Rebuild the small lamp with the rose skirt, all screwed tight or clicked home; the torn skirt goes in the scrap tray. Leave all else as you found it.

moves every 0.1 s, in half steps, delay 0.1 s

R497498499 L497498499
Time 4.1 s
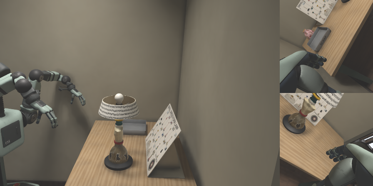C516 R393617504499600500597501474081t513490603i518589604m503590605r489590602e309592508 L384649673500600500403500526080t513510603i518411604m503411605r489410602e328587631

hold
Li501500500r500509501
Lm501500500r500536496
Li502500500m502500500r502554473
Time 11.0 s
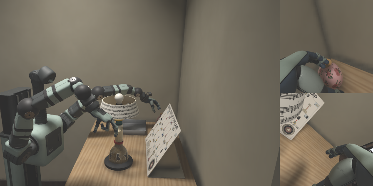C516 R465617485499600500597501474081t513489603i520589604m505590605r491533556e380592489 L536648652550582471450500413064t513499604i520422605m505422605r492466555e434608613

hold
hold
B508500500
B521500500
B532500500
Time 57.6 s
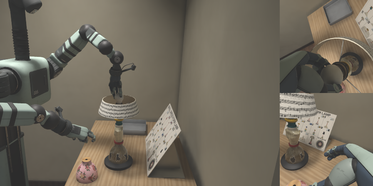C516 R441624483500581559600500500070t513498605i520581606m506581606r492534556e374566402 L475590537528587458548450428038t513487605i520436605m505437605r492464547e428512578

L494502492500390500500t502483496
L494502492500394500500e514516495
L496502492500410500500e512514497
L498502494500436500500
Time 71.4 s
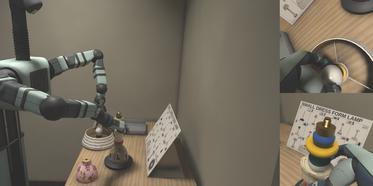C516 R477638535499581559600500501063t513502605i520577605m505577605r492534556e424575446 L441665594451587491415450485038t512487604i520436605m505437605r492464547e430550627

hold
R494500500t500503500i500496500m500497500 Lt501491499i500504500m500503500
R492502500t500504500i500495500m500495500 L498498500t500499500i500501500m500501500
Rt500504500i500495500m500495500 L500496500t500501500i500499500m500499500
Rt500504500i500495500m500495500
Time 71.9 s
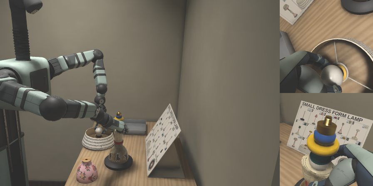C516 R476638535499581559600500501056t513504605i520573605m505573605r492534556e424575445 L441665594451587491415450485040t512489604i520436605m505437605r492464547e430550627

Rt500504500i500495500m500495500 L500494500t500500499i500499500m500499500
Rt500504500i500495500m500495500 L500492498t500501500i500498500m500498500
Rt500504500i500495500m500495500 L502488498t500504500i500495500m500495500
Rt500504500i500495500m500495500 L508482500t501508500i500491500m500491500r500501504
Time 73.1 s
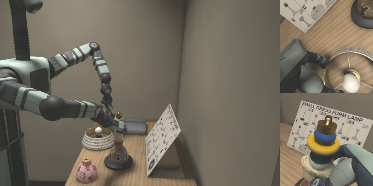C516 R476638535499581559600500501041t513510604i520565605m505563605r492534553e424575445 L450648595451587491415450485062t513498604i520424605m505424605r492466555e425539628

Rt501518497r500500498
Rr500500498
hold
Rr500500498
hold
L500498498
Rr500501498
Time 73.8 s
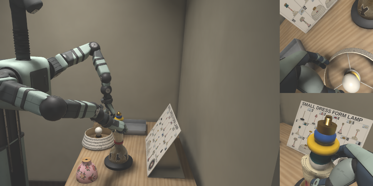C516 R476638535499581559600500501041t512510604i520564605m506563605r492534550e424575445 L450648595451587491415450484062t513498604i520424605m505424605r492466555e425539628

L498498498
hold
hold
R496484500r500501499 L503500490494500498500
R496464500 L509502481484500493500
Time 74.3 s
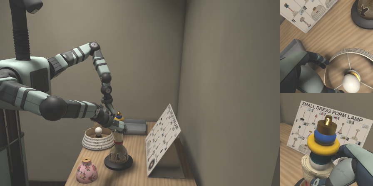C516 R476638535499581559600500501041t512510604i520564605m506563605r492535548e424575445 L451648595451587491415450485062t513498604i520424605m505424605r492466555e425538628

R498438500 L516502471475498488500
R498418498e502454492 L522502463467496486500
R496406500e500448496 L527504456461496484500
R496402500e500446498 L527504452459496481500
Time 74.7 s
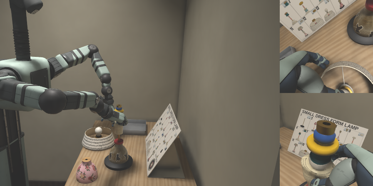C516 R476624535500581559600500500041t512510604i520564605m506563605r492536547e425568444 L455649588459587472411455493062t513498604i520424605m505424605r492466555e421543633

R498402498e500440502 L529504452459496481500
R498402498e498442504 L529506452459496481500
R498400498e496442506 L531506452459496479500
R494402494t503518497m499490497r500501500e492444504 L531506452457496479500
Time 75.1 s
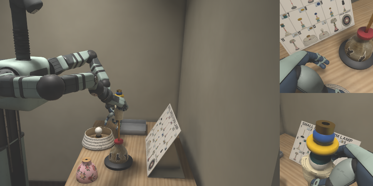C516 R476603535500581559600500500041t512510604i520564605m506563605r492536547e424555444 L463650577471579446406467503062t513498604i520423605m505424605r492466555e417553639

R486422471500496500500e481458479 L529506454457496481500
R477442443500490500500e467478448 L529506452457496481500
R469470414500486500500e455502423 L529506448459496479500
R464494396500484500500 L529508448459496481500
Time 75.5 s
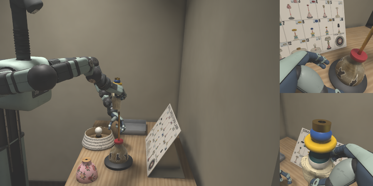C516 R473588527497581559600500505041t513510604i520564606m505563605r492537547e420546438 L470652566483561423402482508062t513498604i520423605m505424605r492466555e420564638

R463504390500482500500 L527508452461496484500
R462504396500482500500 L523506457465498484500
R464504406502482500500 L518504469473498486500
R469502420502486500500 L511502479481498491500
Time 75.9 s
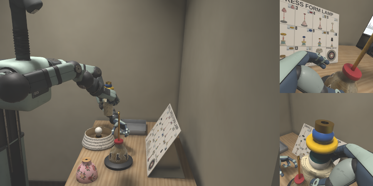C516 R465589504490581558598500517041t513510604i520564606m505562605r492537547e405550419 L476653556490540409401497509062t513498604i520423605m505424605r492466555e426579630

R478502441500490500500
R486500461500492500500
R493500482
hold
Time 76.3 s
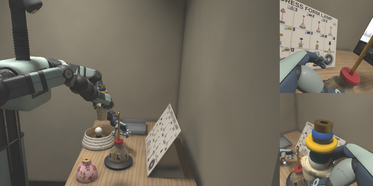C516 R461590493486581557597500525041t513510604i520564606m505562605r492537547e394552411 L478653554492534406400500509062t513498604i520423605m505424605r492466555e427584627

hold
Rt501518497i500490498m500491497
hold
Lt500501500i499498500m500504499
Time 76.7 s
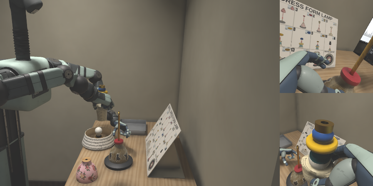C516 R461590493485581557597500525041t513510604i520564605m505562605r492537547e394552411 L478653554492535407400500509062t513498604i520423605m505424605r492466555e427584627

Lt500505500i497494500m499518493
Lt500509500i495490499m499536475
Lt500511499i494490498m500534463
Lm501520469
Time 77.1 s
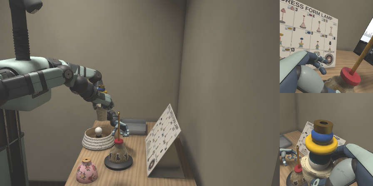C516 R461590493485581557597500525041t512510604i520564605m505562605r492537547e394552411 L478653554492535407400500509058t513505604i516415605m504452590r492466555e427584627

hold
Li499499500m500502494
Lm500500495
hold
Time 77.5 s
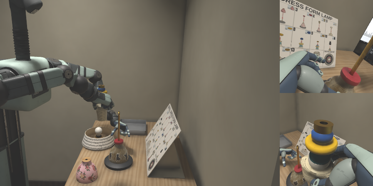C516 R461590493485581557597500525041t512510604i520564605m505562605r492537547e394552411 L478653554492535407400500509060t513510603i513411604m505464565r492466555e427584627

L496502492t500492502i500509502
L495508476t500490501i500512501
L495514456i500508501
L494518441t500495500i500505500
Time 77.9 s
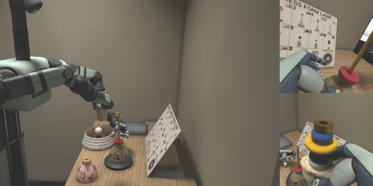C516 R461590493485581557597500525041t512510604i520564605m505562605r492537547e394552411 L477654551492535407400500509048t513503605i513421605m505463562r492466555e427585626

L494518441t500498500i500501500
L493516451t500495501i500507501
R496496500 L494510468t500498500i500501500
Lt500496500i500503500
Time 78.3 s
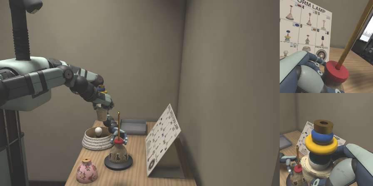C516 R461590493485581557597500525041t512510604i520564605m505562605r492537547e394552411 L476658539492535407400500509041t513498605i513425606m505463562r492466555e431590619

Lt500491500i500508500m500500498r500500499
Lt500501500i500499500m500501500r500500501
L498498500m500500501
L500498500t500501500i500500499r500500501
